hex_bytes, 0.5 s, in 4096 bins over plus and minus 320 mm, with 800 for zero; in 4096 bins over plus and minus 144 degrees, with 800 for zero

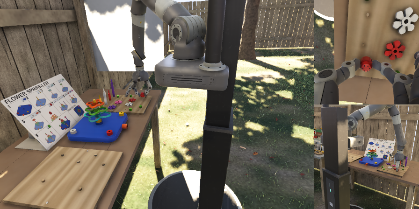R -135 515 1270, 0 100 0, -100 0 7, 23, tips 0 -25 175, 30 111 168, 0 21 177, -30 110 168. Base. Camera 559, -2 43 90, 100 5 0

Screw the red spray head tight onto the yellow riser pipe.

9358A858D7FC8016D4F278008008008007C78238008008008007BA827800800800
